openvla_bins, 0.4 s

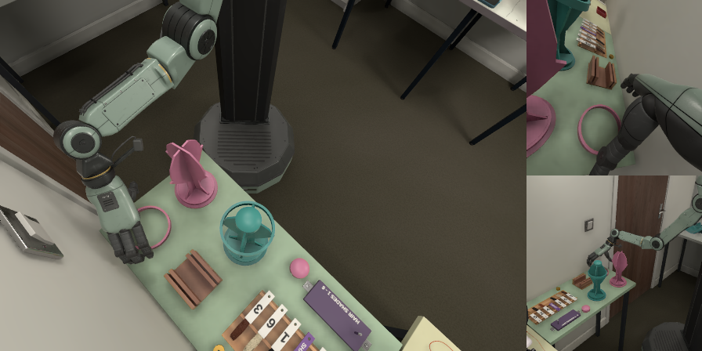R -318 118 734, -3 39 92, 34 87 -36, 115, tips 21 -41 129, 27 152 130, 5 152 130, -17 151 128. Base. Camera 824, 8 -40 -92

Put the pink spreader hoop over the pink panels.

128 129 132 128 128 128 255 127 132 131 128 125 131 128 124 131 128 124 132 128 128 128
